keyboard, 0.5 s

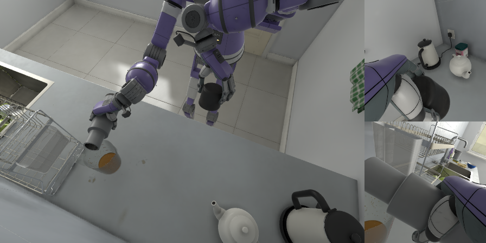R -303 675 348, -22 94 -26, -97 -19 12, 46, tips 15 13 125, 20 78 124, 4 70 125, -13 75 122. L 106 476 362, -9 96 -28, -82 9 57, 65, tips 16 -7 124, 21 -86 125, 4 -88 125, -12 -82 122. Camera 835, 2 88 48, 100 -2 0

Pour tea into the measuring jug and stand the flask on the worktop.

R> d1 r5 w2 i7 l1 x15 L> x15
